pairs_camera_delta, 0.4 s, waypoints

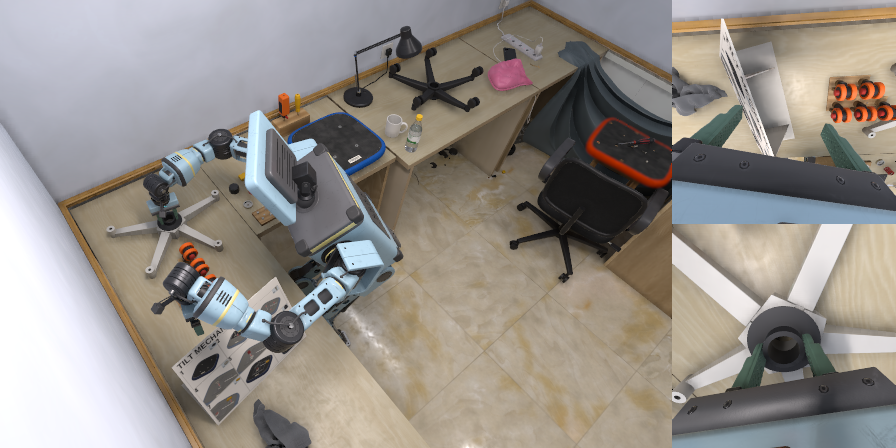R -697 -22 1847, -7 60 80, -86 36 -35, 51. L -420 270 1325, -8 59 80, -38 -76 53, 110. Base. Camera 2333, 7 -60 -80

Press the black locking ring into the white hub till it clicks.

R: position x=-2 y=+14 z=+18 grip=-10 | L: position x=-2 y=+0 z=+1 rotation rx=+0.0 ry=+0.1 rz=-0.1 | base forward=+0 left=+0 turn_left=+0.0
